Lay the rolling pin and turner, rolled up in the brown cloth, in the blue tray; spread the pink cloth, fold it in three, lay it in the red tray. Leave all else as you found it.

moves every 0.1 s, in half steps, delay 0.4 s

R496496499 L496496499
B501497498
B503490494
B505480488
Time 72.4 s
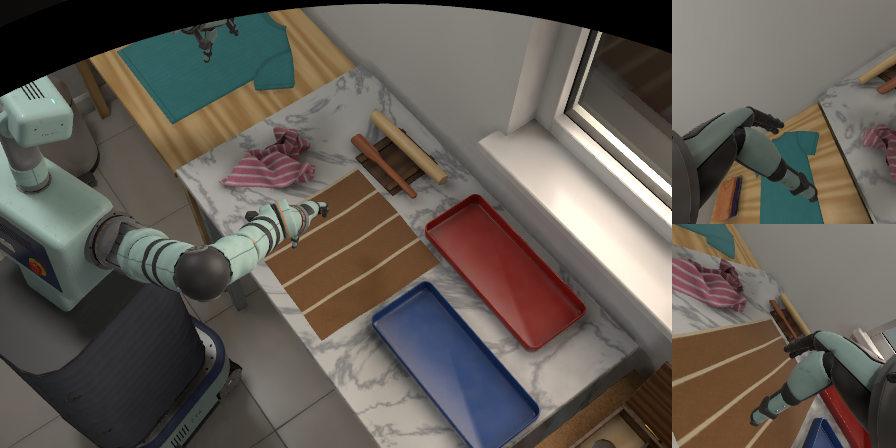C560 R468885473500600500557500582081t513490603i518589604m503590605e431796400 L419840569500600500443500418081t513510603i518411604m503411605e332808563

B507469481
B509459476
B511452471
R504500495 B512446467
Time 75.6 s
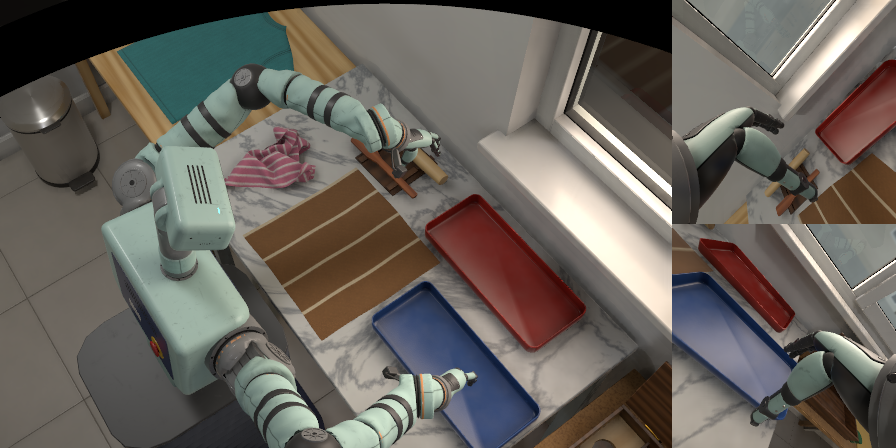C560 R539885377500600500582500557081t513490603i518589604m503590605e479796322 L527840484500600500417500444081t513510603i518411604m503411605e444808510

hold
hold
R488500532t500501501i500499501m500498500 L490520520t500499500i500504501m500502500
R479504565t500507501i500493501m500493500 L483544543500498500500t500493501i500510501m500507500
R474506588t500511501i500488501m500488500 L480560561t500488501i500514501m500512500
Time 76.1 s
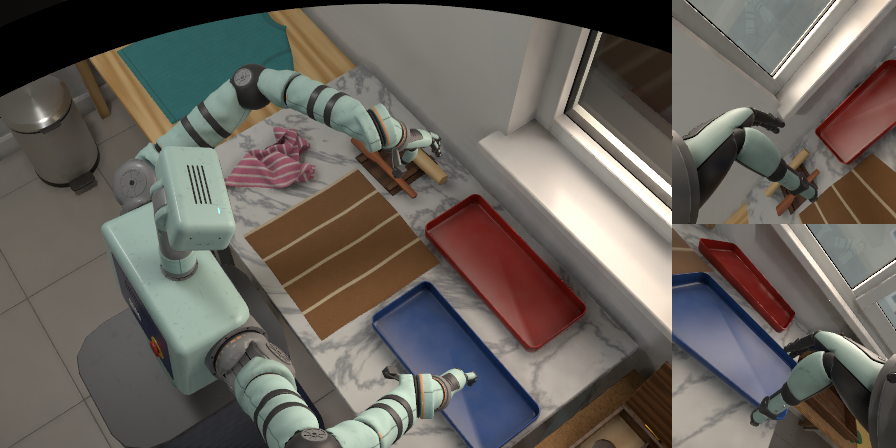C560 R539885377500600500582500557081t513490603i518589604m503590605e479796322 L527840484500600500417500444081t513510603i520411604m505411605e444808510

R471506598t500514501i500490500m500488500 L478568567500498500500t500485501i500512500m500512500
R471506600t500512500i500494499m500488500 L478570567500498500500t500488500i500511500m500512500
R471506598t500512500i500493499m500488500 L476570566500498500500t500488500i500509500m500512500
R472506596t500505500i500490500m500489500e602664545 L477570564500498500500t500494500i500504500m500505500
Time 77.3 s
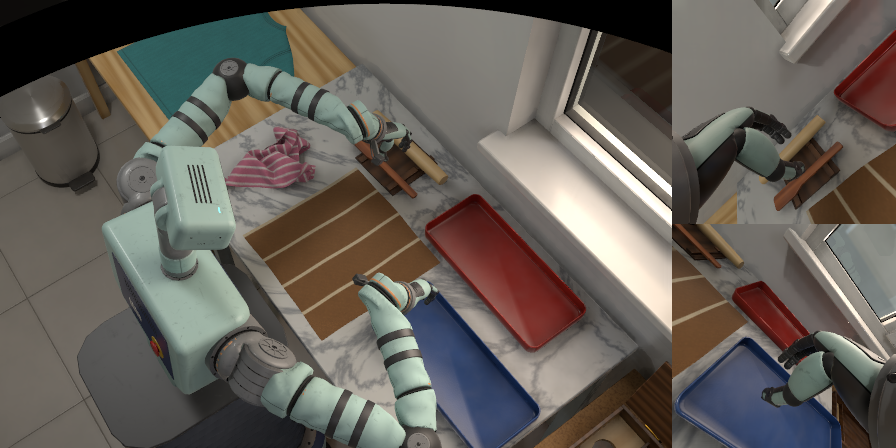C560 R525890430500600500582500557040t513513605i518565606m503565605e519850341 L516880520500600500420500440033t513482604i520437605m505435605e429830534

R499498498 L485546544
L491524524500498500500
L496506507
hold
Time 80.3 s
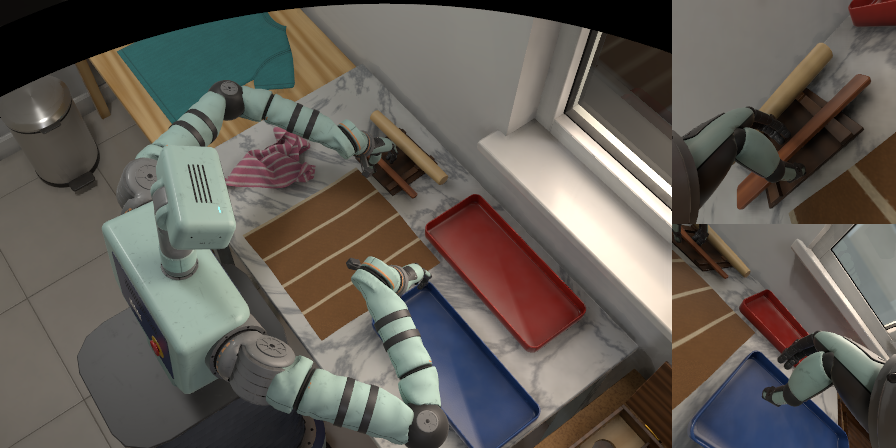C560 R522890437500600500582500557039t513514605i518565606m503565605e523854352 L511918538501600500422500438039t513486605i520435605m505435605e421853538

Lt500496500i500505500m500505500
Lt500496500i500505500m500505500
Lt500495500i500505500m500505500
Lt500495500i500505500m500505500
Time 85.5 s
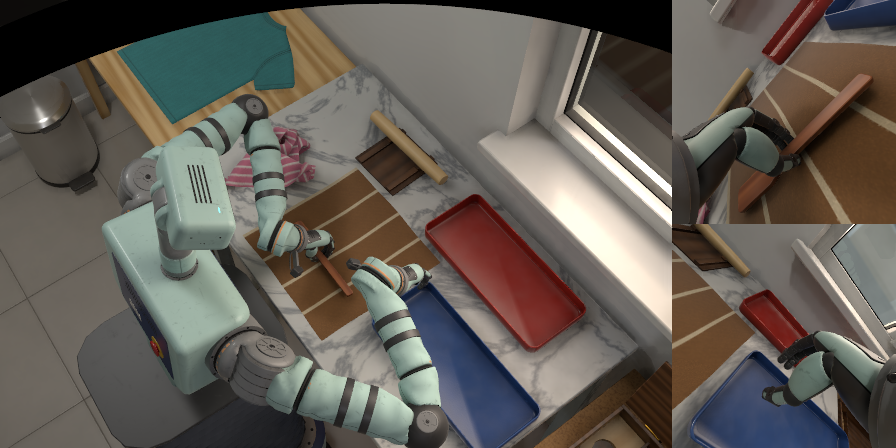C560 R522890437500600500582500557039t513514605i518565606m503565605e523854352 L473920474500600500418500443014t513475604i520448606m506448605e434855529

Lt500513500i501487500m500487500
Lt500517500i501484500m500484500
Lt500513500i501487500m500487500
Li500492499
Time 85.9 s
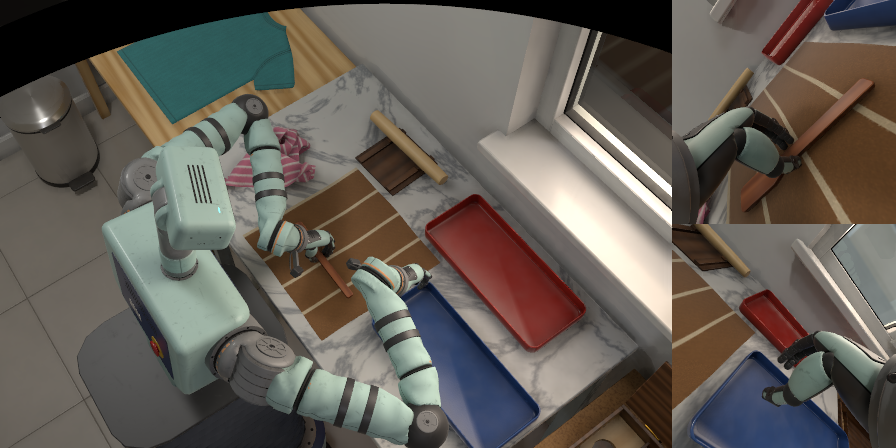C560 R522890437500600500582500557039t513514605i518565606m503565605e523854352 L473920474500600500418500443019t513477604i519445606m505445606e434855529

hold
hold
hold
hold
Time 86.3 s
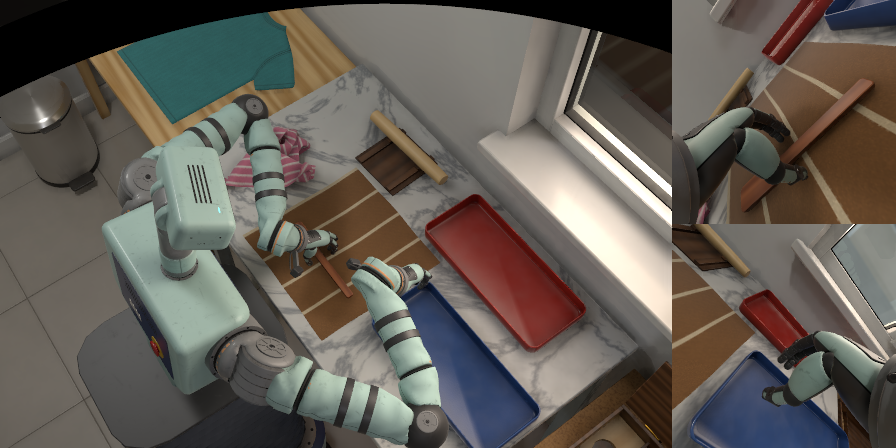C560 R522890437500600500582500557039t513514605i518565606m503565605e523854352 L473920474500600500418500443051t513493605i520429606m506429606e434855529

hold
L498480499
L498448499
L504426507
L514418523
L530432546500498500500
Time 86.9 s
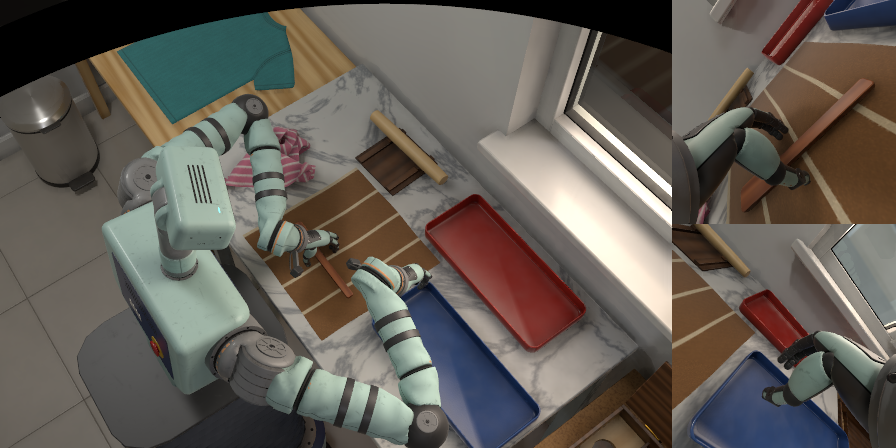C560 R522890437500600500582500557039t513514605i518565606m503565605e523854352 L473920474500600500418500443058t513496605i520425605m506426606e434855529

L547462568
L555486581500498500500
L558494586
L558496586501496498500
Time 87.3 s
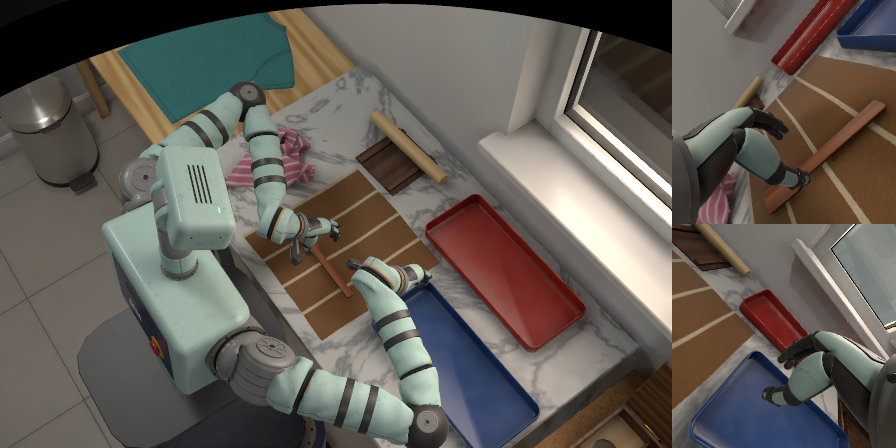C560 R522890437500600500582500557039t513514605i518565606m503565605e523854352 L475906476500600500418500443058t513496605i520425605m506426606e433844532

L558496586
L559496584e488502505
L558496586501498498500
L558498586
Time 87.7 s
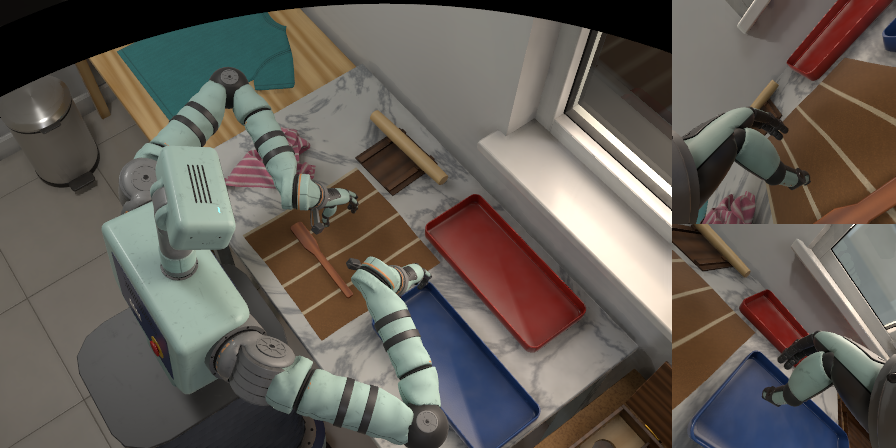C560 R522890437500600500582500557039t513514605i518565606m503565605e523854352 L487902493500600500419499442058t513496605i520425605m506426606e424841538

L559500584501498498500
L559498584502496499500
L558496586
L557498583501498498500
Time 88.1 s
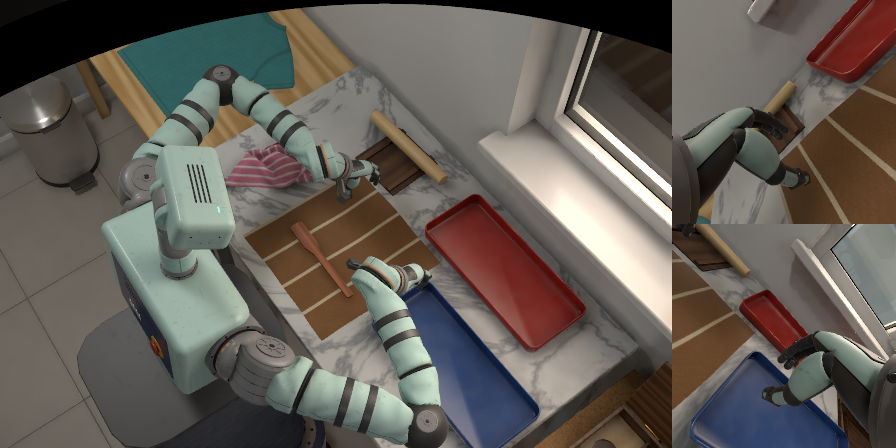C560 R522890437500600500582500557039t513514605i518565606m503565605e523854352 L500901512500600499420499440058t513496605i520425605m506426606e420842540

L557498583501498498500
L554498578
L545498566503498497500
L529498544
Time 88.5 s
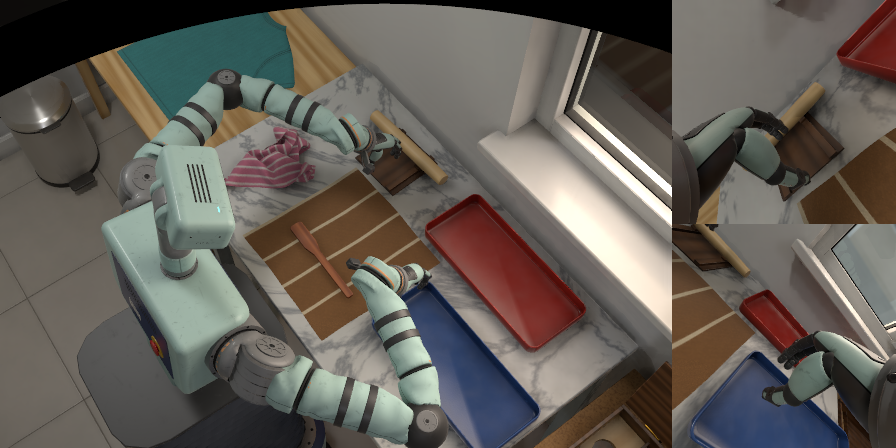C560 R522890437500600500582500557039t513514605i518565606m503565605e523854352 L513901530499600500421499439058t513496605i520425605m506426606e424844538

L511498518502498499500
hold
hold
hold
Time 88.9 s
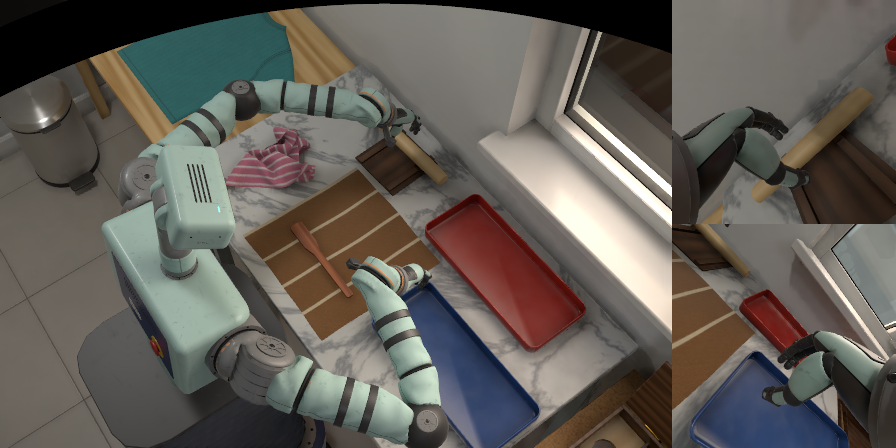C560 R522890437500600500582500557039t513514605i518565606m503565605e523854352 L525901547500600499422499438058t513496605i520425605m506426606e432847532

hold
hold
hold
L499498498
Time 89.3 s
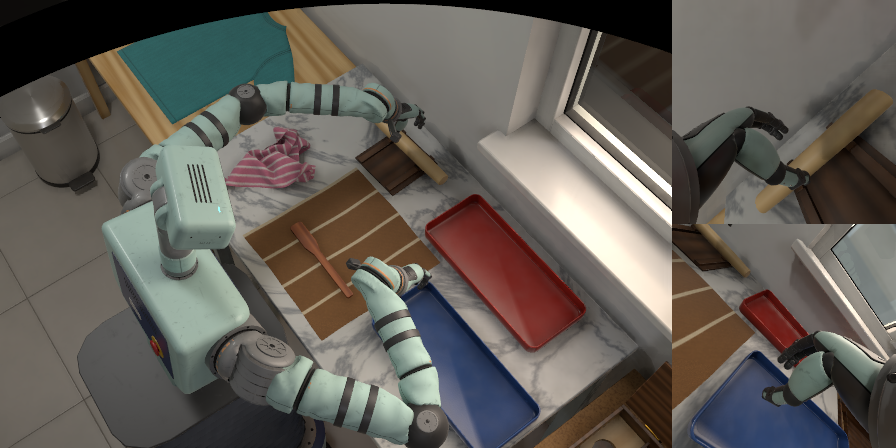C560 R522890437500600500582500557039t513514605i518565606m503565605e523854352 L527901550500600500422500437058t513496605i520425605m506426606e434848531

hold
hold
L496496499
L496500499
L498518501
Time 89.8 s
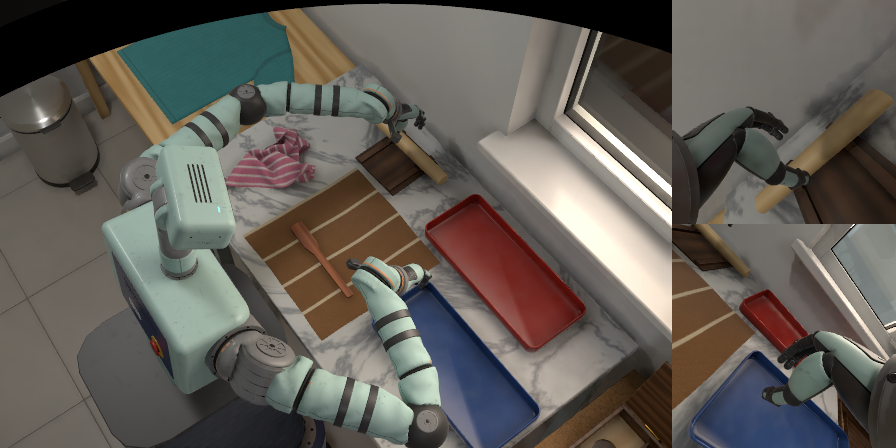C560 R522890437500600500582500557039t513514605i518565606m503565605e523854352 L527901550500600500422500437058t513496605i520425605m506426606e434848531

L499538502
L500546500
L498544499
L496540499
L497536497
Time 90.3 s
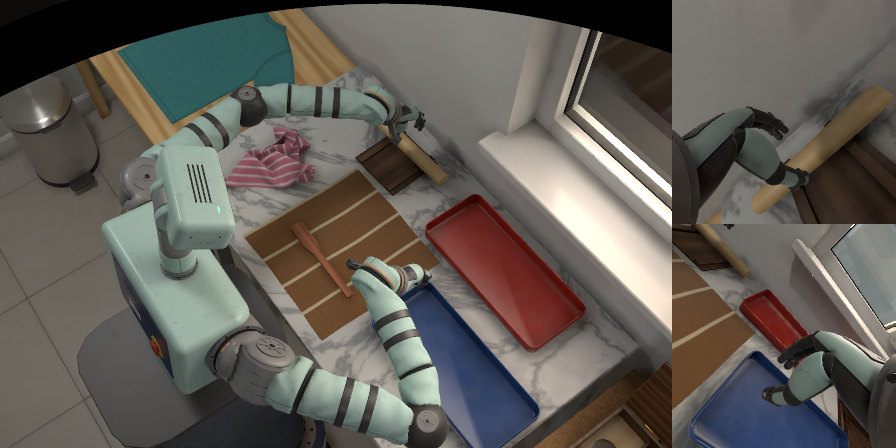C560 R522890437500600500582500557039t513514605i518565606m503565605e523854352 L527904550500600500422500437058t513496605i520425605m506426606e434849530

L496522499
hold
hold
hold
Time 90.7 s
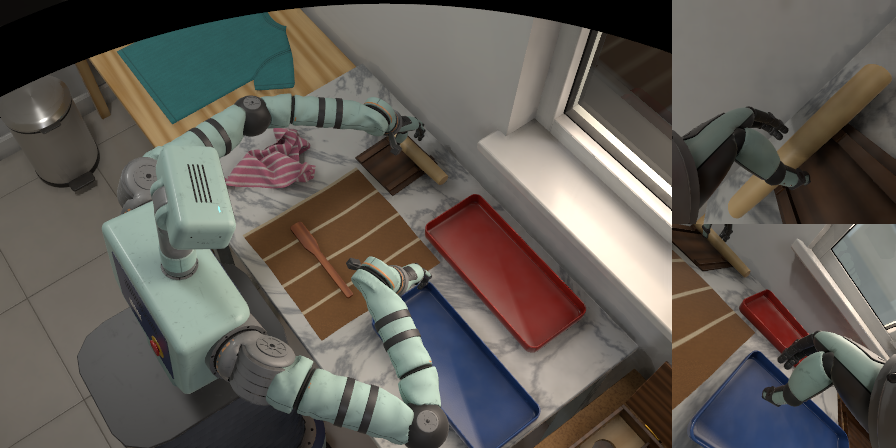C560 R522890437500600500582500557039t513514605i518565606m503565605e523854352 L527914550500600500422500437058t513496605i520425605m506426606e436854528

hold
hold
L496494499
Le504494499
L496496499
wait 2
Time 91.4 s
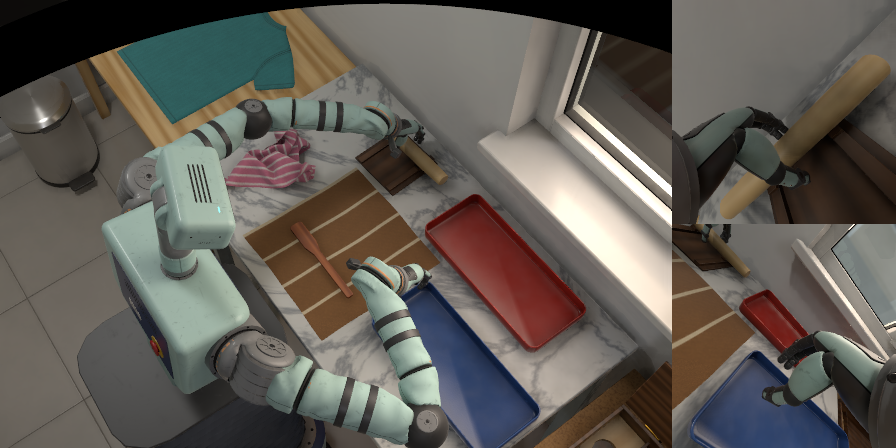C560 R522890437500600500582500557039t513514605i518565606m503565605e523854352 L527916550500600500422500437058t513496605i520425605m506426606e436856527

Lt500497500i500504500m500503499
Lt500491500i500510500m500508499
Lt500488500i500513500m500512500
Lt500489500i500512500m500512500
Lt500490500i500505500m500510500
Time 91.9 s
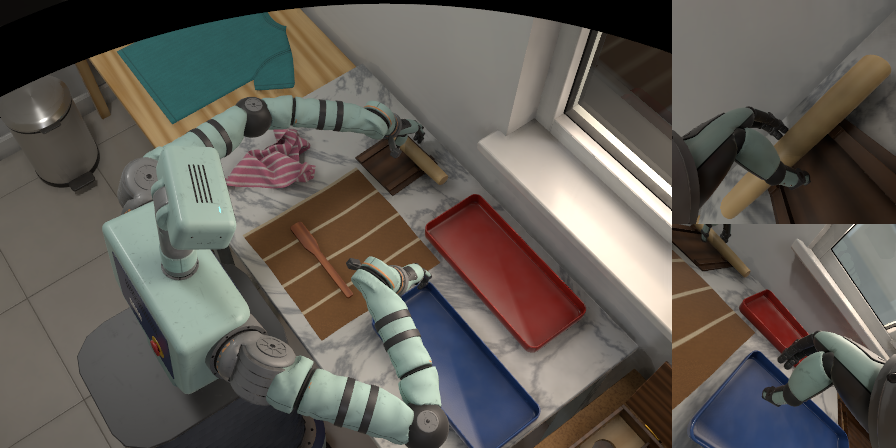C560 R522890437500600500582500557039t513514605i518565606m503565605e523854352 L527916550500600500422500437058t513496605i520425605m506426606e436855528

Lt500497500i500504500m500505500
Li500499500m500499500
Lt501490497i500505499m500506498
Lt502477493i499511498m499512496
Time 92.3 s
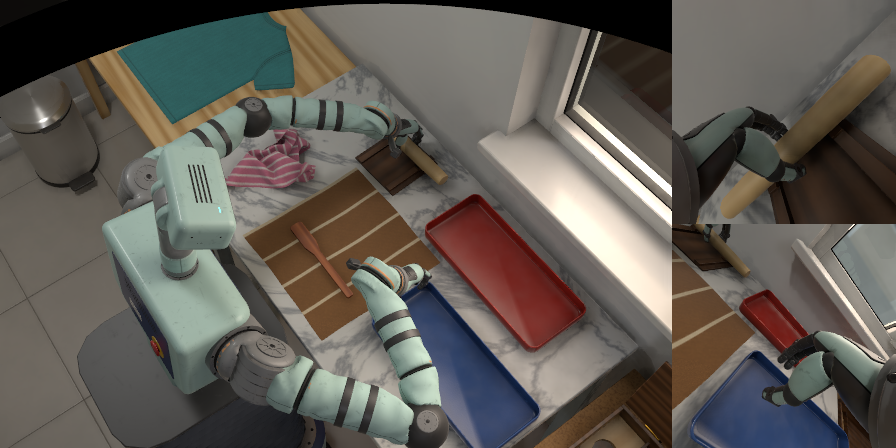C560 R522890437500600500582500557039t513514605i518565606m503565605e523854352 L527916550500600500422500437036t513485605i520438605m506437605e436855528

Lt503469488i498517495m499517493
hold
Lt503469488i498517495m499517493
hold
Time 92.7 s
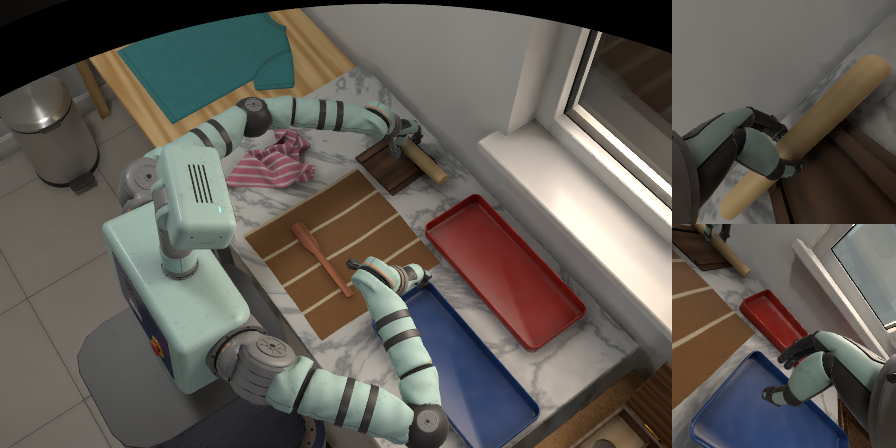C560 R522890437500600500582500557039t513514605i518565606m503565605e523854352 L527916550500600500422500437029t513481604i520440605m506440605e436855528

Lt502470488m500516494
Lt502473490i499514496m500513495
L496490499t501479494i500510498m500511497
L496464499t501482495i500509498m500509497
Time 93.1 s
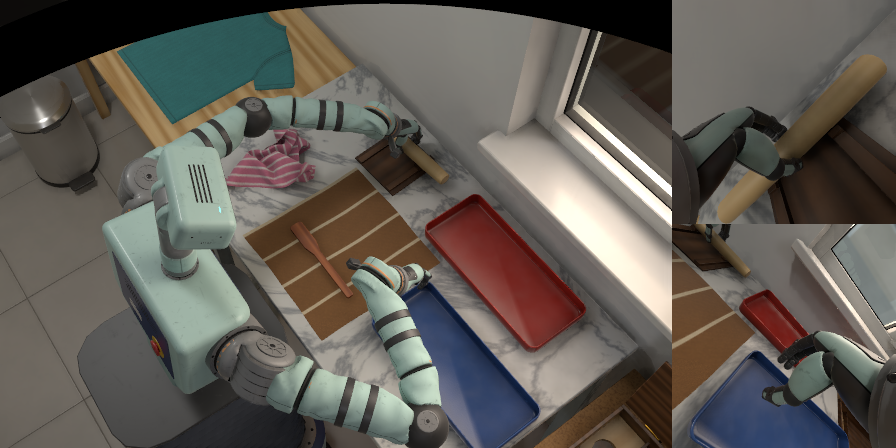C560 R522890437500600500582500557039t513514605i518565606m503565605e523854352 L527916550500600500422500437026t513480604i519441605m505442605e436855528

L495434496t501484496i500508499m500508498
L486418483t500487497i499507499m500507498
L475418464t500488497i499506499
L459448440500502500500
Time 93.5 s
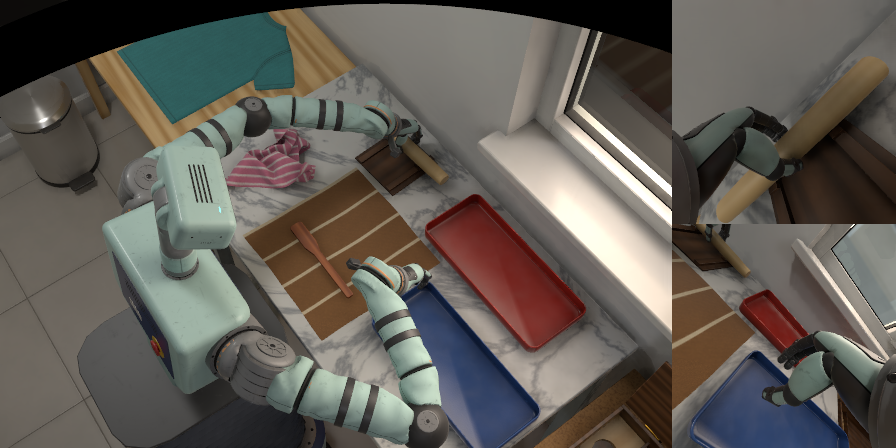C560 R522890437500600500582500557039t513514605i518565606m503565605e523854352 L527915550500600500422500437027t513480604i520441605m505441605e436855528

L448482422t501485496i500507498e465478525
L444498415498504501500t501482495i499509498m499509497e472484519
L443502412t502480494i499510497m499511496e477490514
L443504410t502478493i499511497e485494510
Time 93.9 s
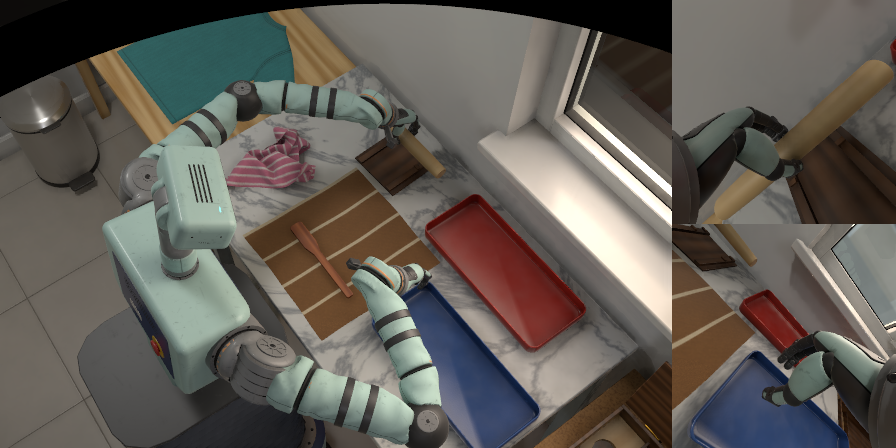C560 R522890437500600500582500557039t513514605i518565606m503565605e523854352 L524899545501600501422501437027t512481604i520441606m506441605e431847533

L443506410499502502500
L443504410499504502500t502477493m500511496
L443502410
L443502412498502501500t503479494
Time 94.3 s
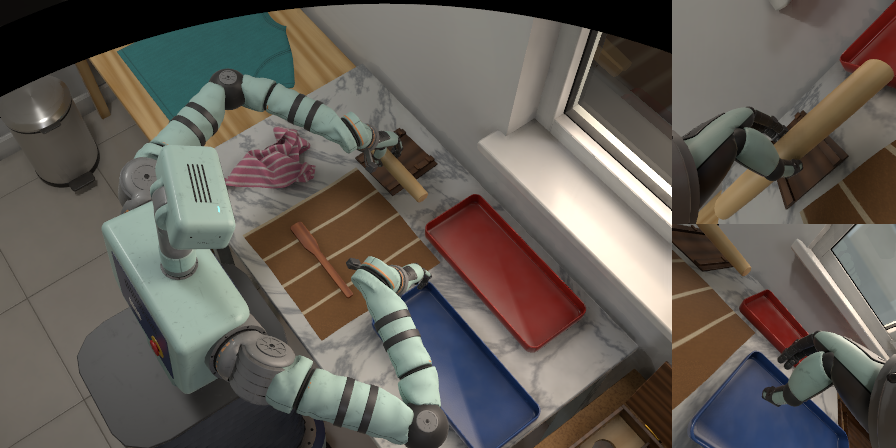C560 R522890437500600500582500557039t513514605i518565606m503565605e523854352 L512900526501600501421501439027t512481604i520442605m505442605e424843538

L443504410t503480494i498509497m499510496
L443504410499504502500t502482495i498509498m499509497
L443506412t502483495i499508498
L446518415499502502500t502481495
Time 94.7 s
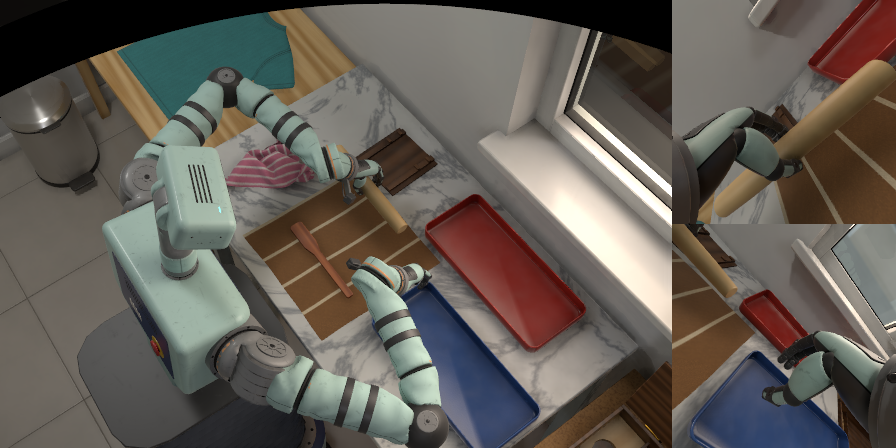C560 R522890437500600500582500557039t513514605i518565606m503565605e523854352 L500901507501600501420501440026t512481604i520442605m506442605e423842539

L452534423499502502500i499509498
L469554451
L487566481
L495556496e500540494
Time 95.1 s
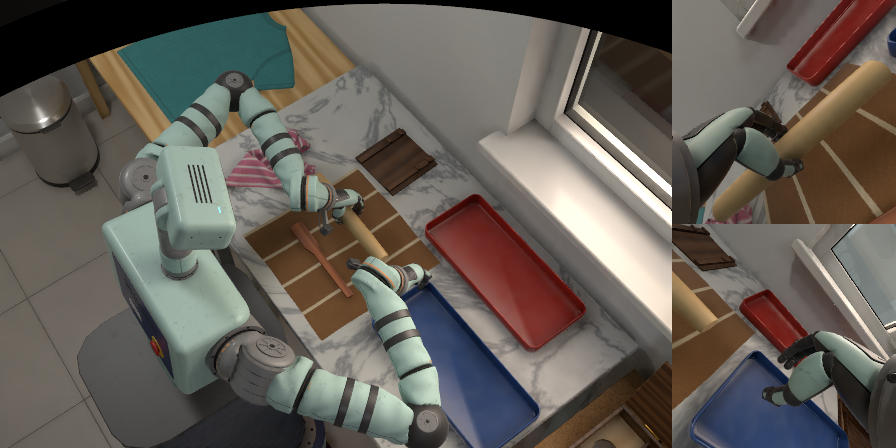C560 R522890437500600500582500557039t513514605i518565606m503565605e523854352 L488903488501600501418501442027t513481604i520441605m506442605e427842536

L496536501e497524497
L496514501e498512499
L496502499e499504502
hold
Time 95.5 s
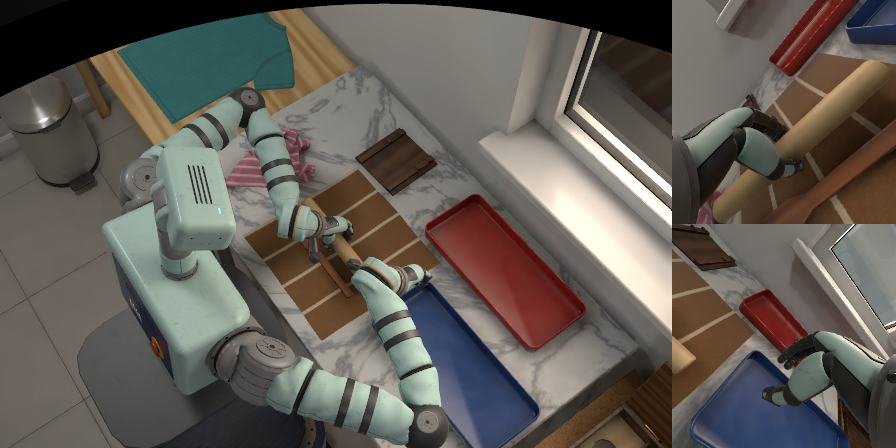C560 R522890437500600500582500557039t513514605i518565606m503565605e523854352 L483916479500600501418500443027t513481604i520441605m506442605e433850531

hold
Lt501486497i499507499m499507498
Lt500495499i500502499m500502499
Lt500501500i500499500m500499500
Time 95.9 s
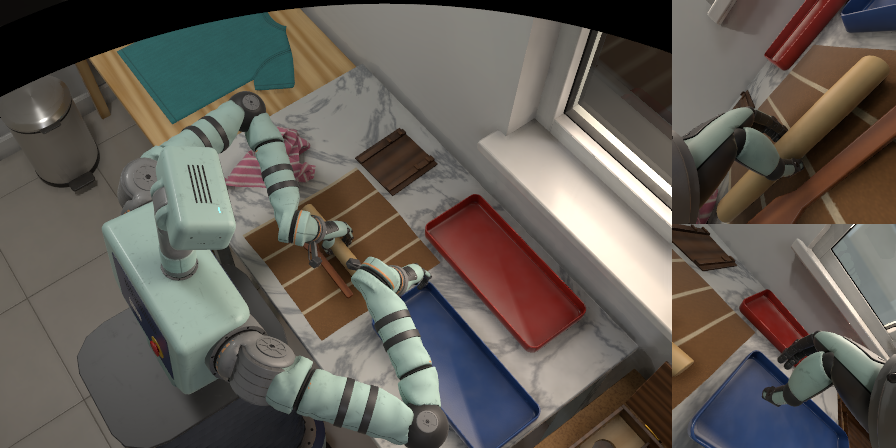C560 R522890437500600500582500557039t513514605i518565606m503565605e523855352 L483919480500600500418500443027t513481604i520441605m506442605e433854531

Lt500501500i500499500
Lt500501500i500498500m500498500
Lt500502500i500498500m500498500
Lt500505500i500494500m500494500
Lt500507500i500493500m500492500
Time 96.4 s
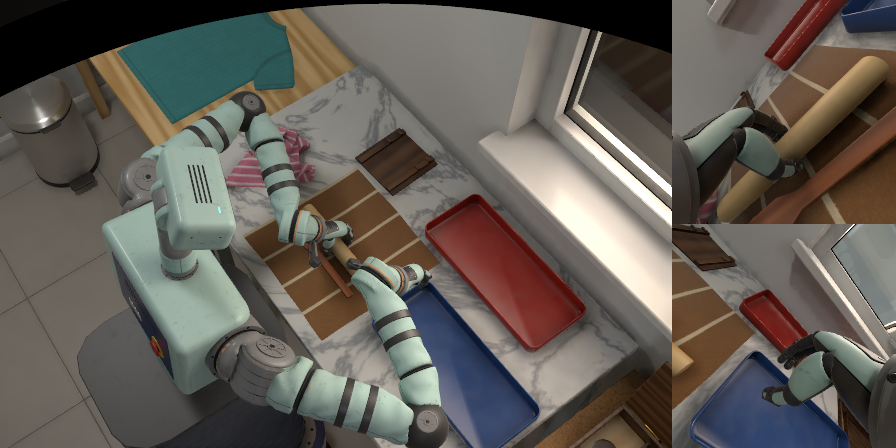C560 R522890437500600500582500557039t513514605i518565606m503565605e523854352 L483919480500600500418500443029t513482604i520440605m506441605e433854531

L498498499m500494500
Lt500503500
hold
hold
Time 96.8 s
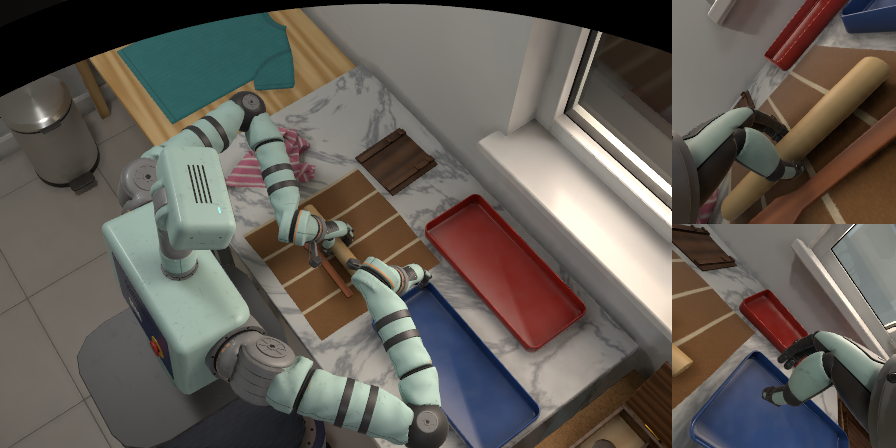C560 R522890437500600500582500557039t513514605i518565606m503565605e523854352 L483919480500600500418500443035t513485605i520437605m506437605e433854531

R497498503 L498492499
R488506519 L498468499
R480516538 L497442503
R478522548 L497426516
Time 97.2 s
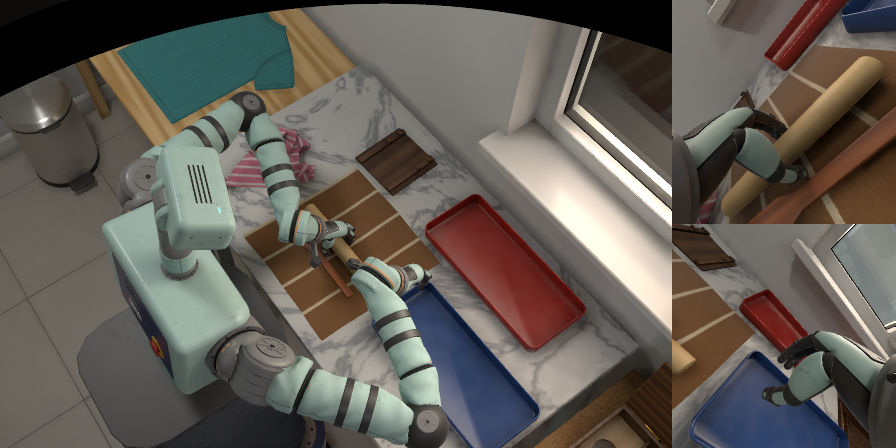C560 R522890437500600500582500557039t513514605i518565606m503565605e523854352 L483919480500600500418500443046t513490605i520432605m506431605e433854531

R475522549 L497424532
R475522549 L497446560
R475522549 L497472580
R476520547 L496486578
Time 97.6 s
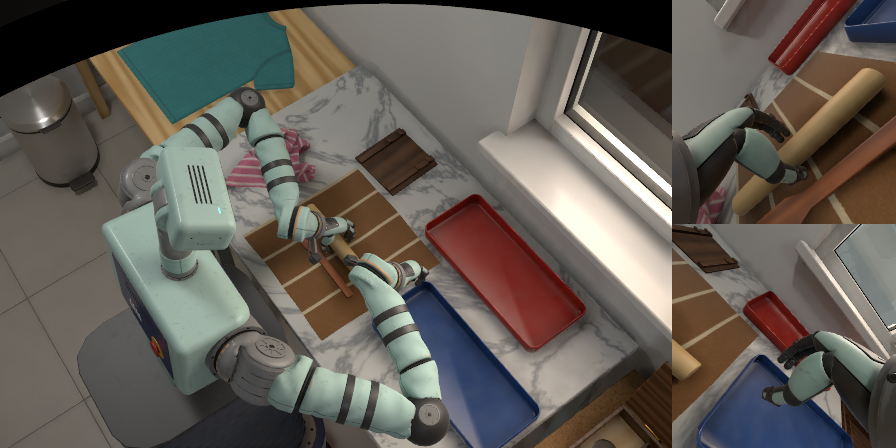C560 R521892441500600500582500557039t513514605i518565606m503565605e524857357 L483913480500600500418501443046t513490605i520432605m506431605e433849531

R479518542 L496488562
R487510523 L498492535
L499496510
hold
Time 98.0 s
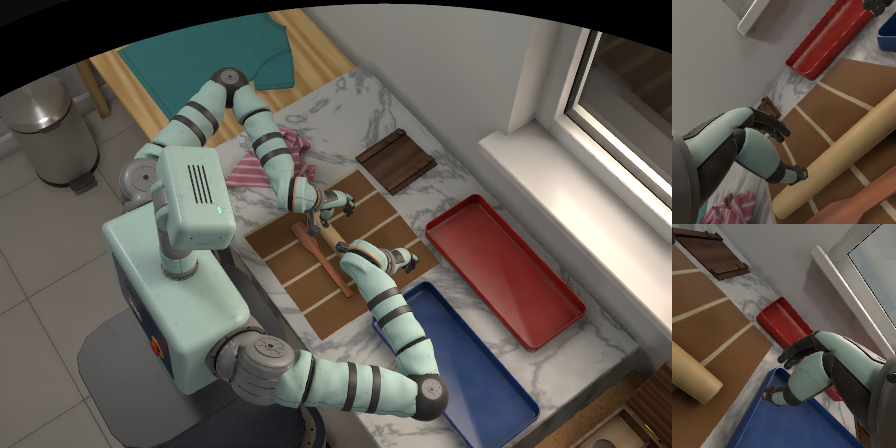C560 R516898452500600499582500557039t513514605i518565606m503565605e525863370 L483902492500600500418500443046t513490605i520432605m506431605e423841539

hold
hold
hold
L500498500
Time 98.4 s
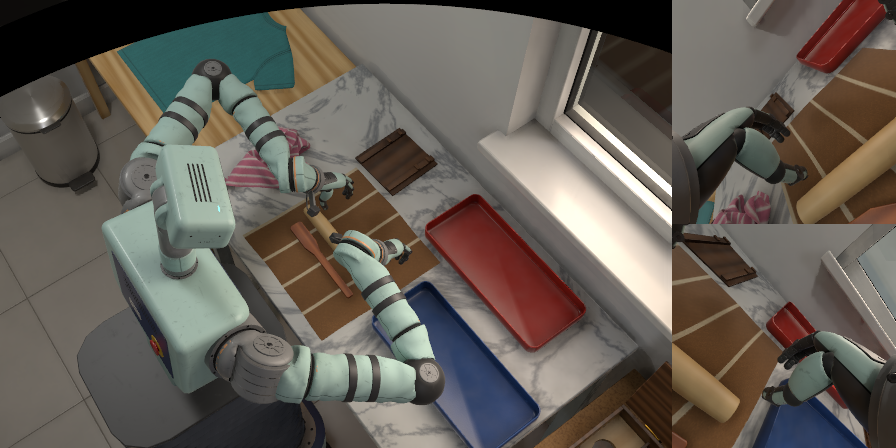C560 R513901458500600499582500557039t513514605i518565606m503565605e524866376 L483901501500600500418500443046t513490605i520432605m506431605e415840542

hold
hold
hold
B496501500
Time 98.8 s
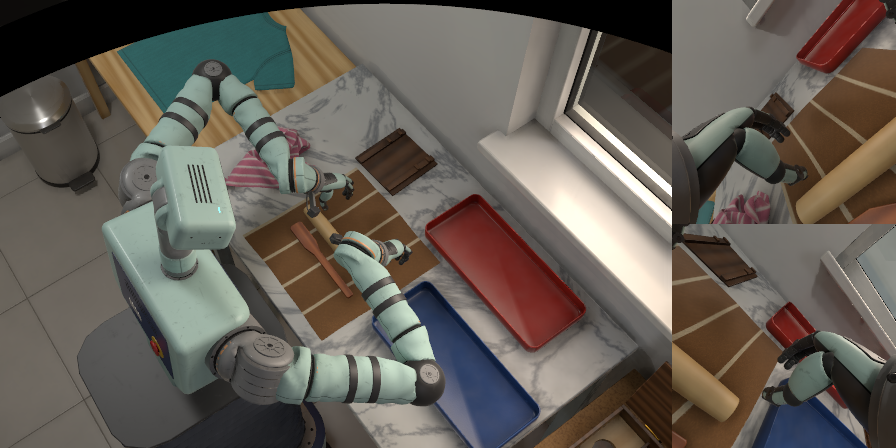C560 R513901458500600500582500557039t513514605i518565606m503565605e524866376 L483901501500600500418500443046t513490605i520432605m506431605e415840542

B486503500
B472506501
R489492495502500499500 B459509501
B450512501
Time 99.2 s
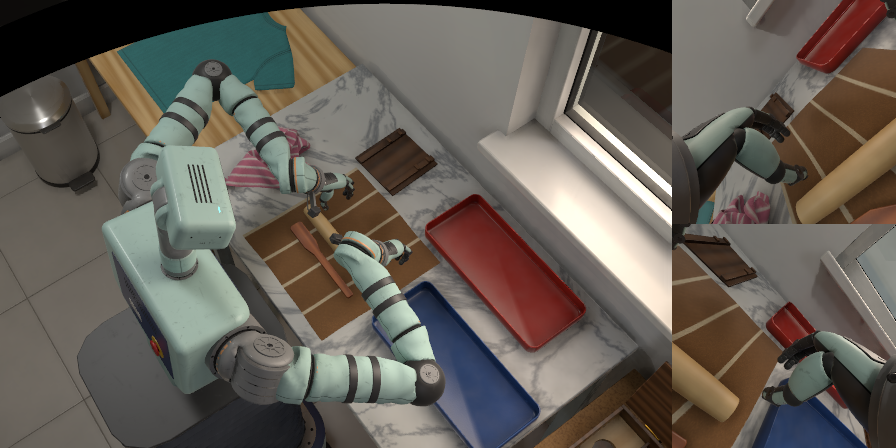C560 R513901458500600500582500557039t513514605i518565606m503565605e524866376 L483901501500600500418500443046t513490605i520432605m506431605e415840542

R490492497 B446513502
B447512502
B452510501
B463508501
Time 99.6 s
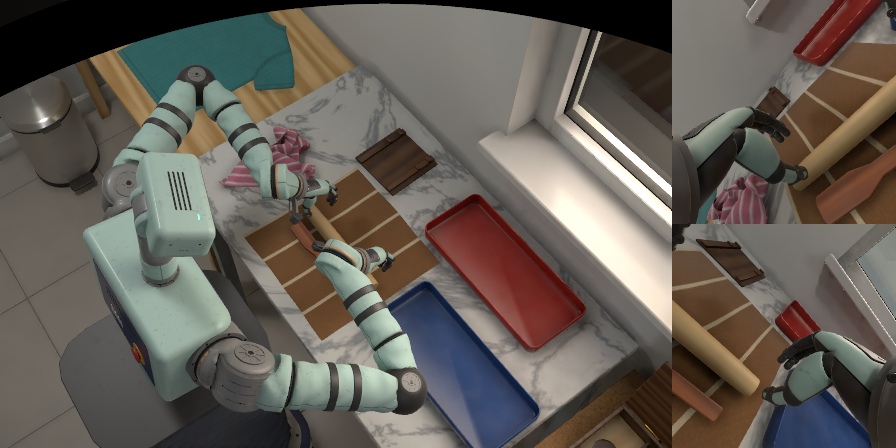C560 R500901452500600501582500557039t513514605i518565606m503565605e514865372 L470901495500600500418500443046t513490605i520432605m506431605e405840538

B476506501
hold
hold
hold
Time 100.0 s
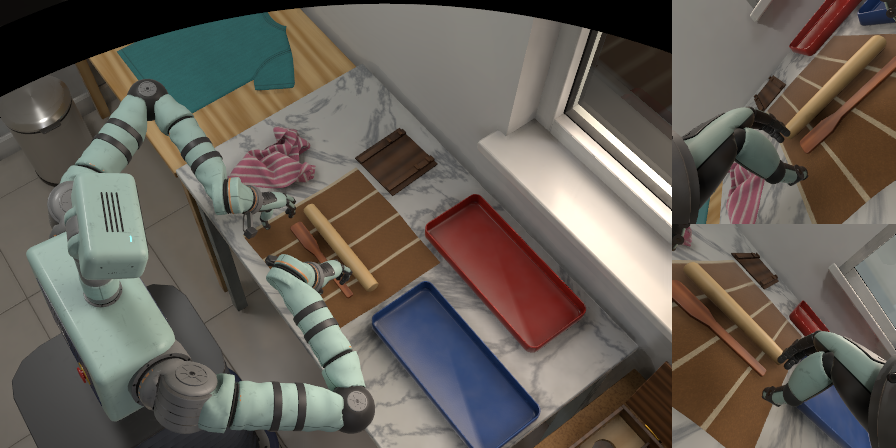C560 R478900444500600500582499557039t513514605i518565606m503565605e492866364 L448900487501600500418501442046t513490605i520432605m506431605e383840529

hold
hold
hold
hold
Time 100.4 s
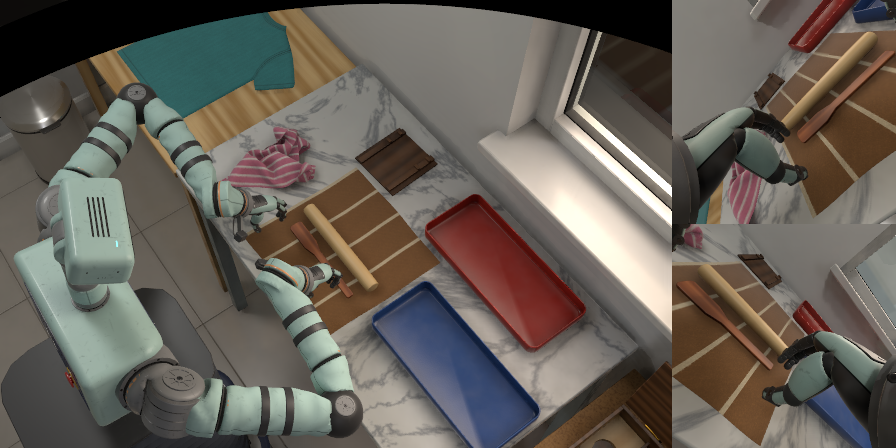C560 R475901444500600500582500558039t513514605i518565606m503565605e486866362 L445901486500600500419500442046t513490605i520432605m506431605e376840527

hold
hold
Li500498500
Lt500505500i500493501m500496500
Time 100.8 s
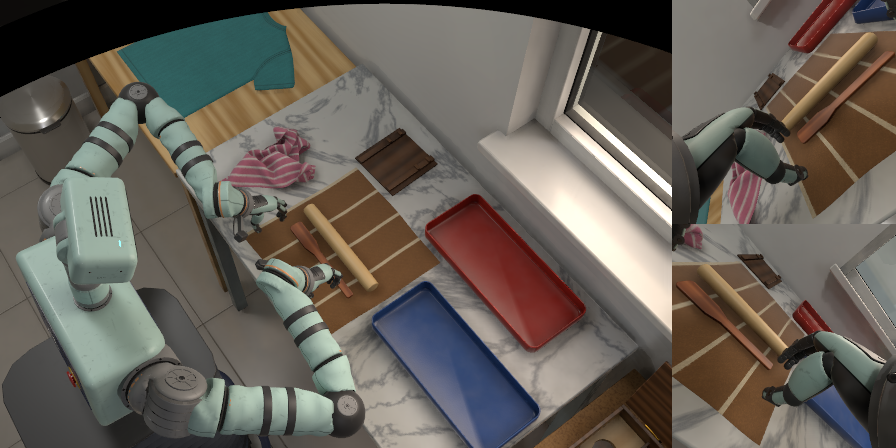C560 R475900443500600501582499558039t513514605i518565606m503565605e487866362 L444901486501600500419501442046t513490605i520432605m506431605e376840527

Lt500512501i499486501m499489501
Lt500517499i498485499m498483500
Lt500515498i498487498m498483500
Lm499489499
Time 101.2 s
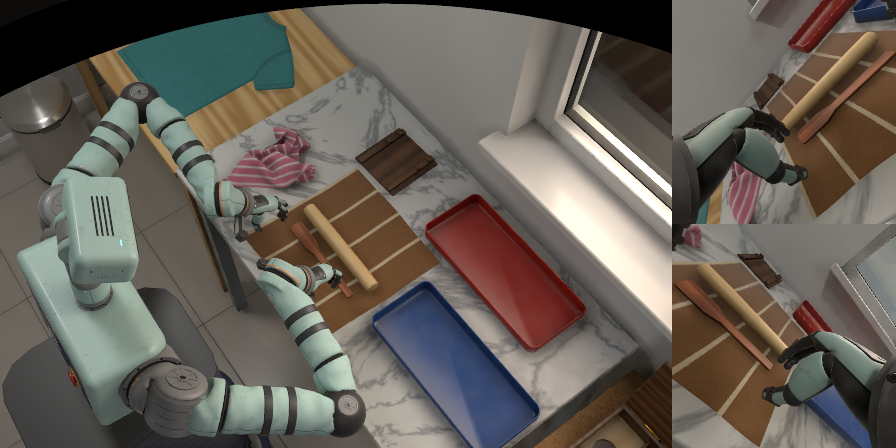C560 R475901443500600500582500558039t513514605i518565606m503565605e487866362 L445901486500600500419500442047t513491605i520431605m506431605e376840527

hold
hold
R497502497 L497502497i500501501m500501500
R493530489501500496500t500494500i500506500m500506500 L493530489501502496500t500495501i500510501m500506500
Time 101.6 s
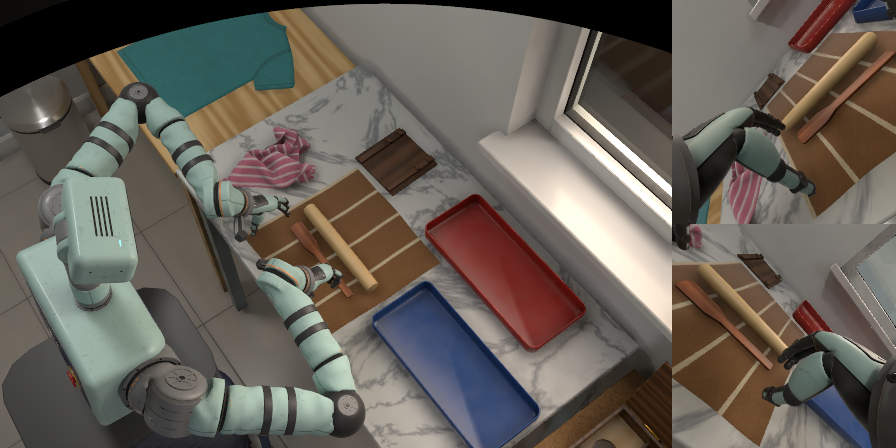C560 R475901443500600501582500558039t513514605i518565606m503565605e487866362 L444901486500600500419500442081t513508604i518413605m504413606e376840527

R489560482504502495500 L491560483504502495500t500489501i500515501m500512500
R491576487 L494576486t500487501m500511500
R496578493501500498500 L496578493t500488500i500509500m500511500
R497558497 L497560497t500496500i500505500m500505500
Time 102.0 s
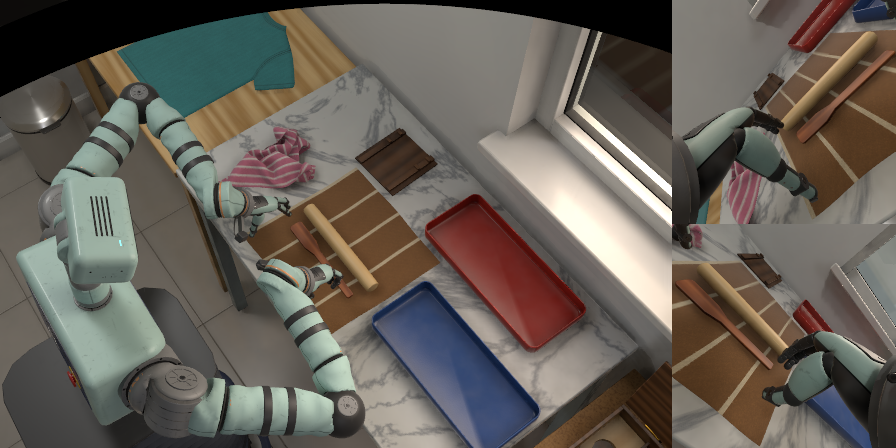C560 R475902443501600501582499558039t513514605i518565606m503565605e487866361 L444902486501600500418501442081t513510603i518411604m504411605e377840527

R498534499 L496534499t500495500m500505500
R496514499 L496514499t500496500m500501500
Lt501485499i500508499m500504499
R501504498 Lt500499500i500501500m500501500
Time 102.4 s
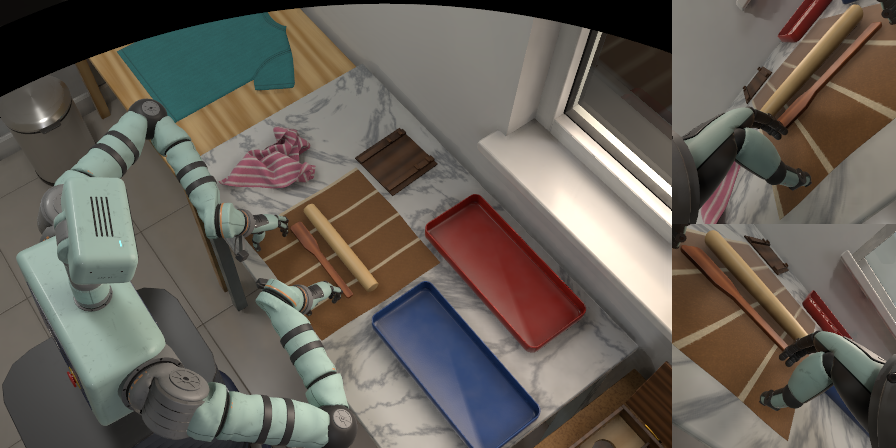C560 R474919441503600502582497557050t512508605i518570606m503571605e483876357 L443919484502600502418503443057t513496605i518428605m504425605e378852526

Lt501487499i500508499m500505499
Lt500502500i500496500m500501500
Rt500504500i500498500m500497500 Lt500497500i500502500m500502500
R502504501t500506500i500496500m500495500 L503504503t500495501i500504501m500505501
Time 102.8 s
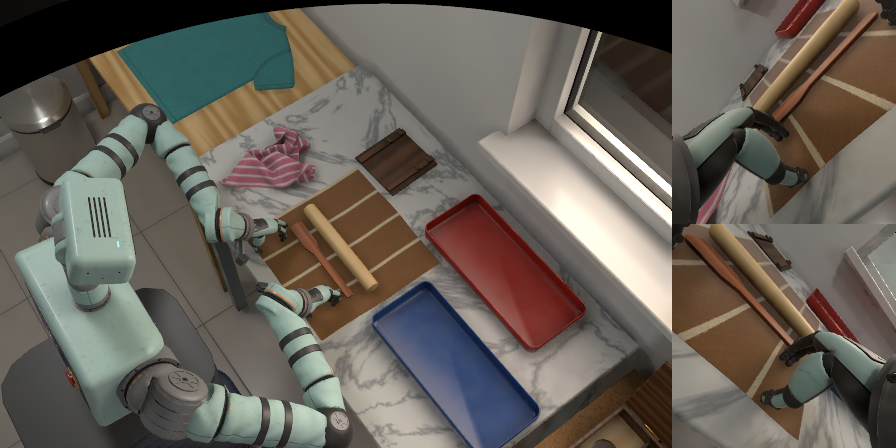C560 R473921441503600502582497557048t512510604i518570606m503571605e481878357 L443921483502600501418503443048t513491604i518433605m504428605e378856525

R503504503i500496500m500495500 L505504504i500505500
R507504504i500495500m500495500 L505504506t500495500i500505500m500505500
R507504504i500495500m500495500 L505504506i500505500m500506500
R507504504i500494500m500495500 L507506506t500495500i500505500m500506500
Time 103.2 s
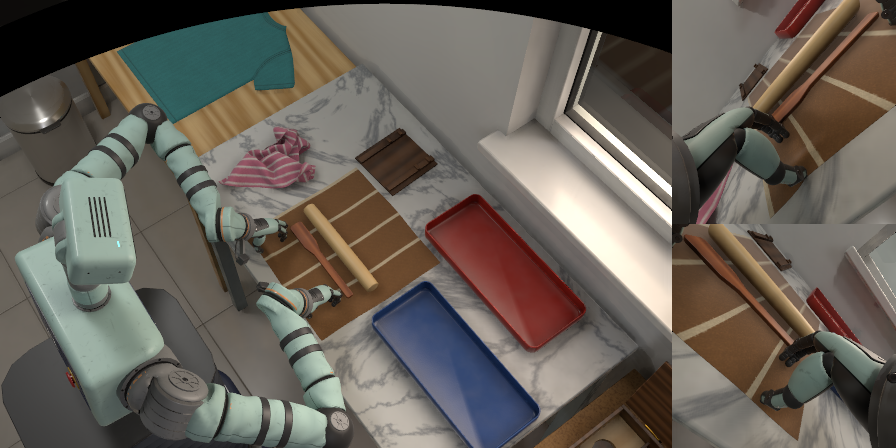C560 R473921441502600502582497557048t512509604i518569606m503569605e481878357 L443921483502600501418502443045t513490604i518434605m504431605e378855525

R507504504t501500500i500494500m500495500 L507504506t500495500i500505500m500505500
R508504502i500494500m500495500 L505504506i500505500m500506500
R508504502t501501500i500494500m500495500 L505504506t501494500i500505500m500506500
R507504504t500502500i500494500m500495500 L505504506i500505500m500506500
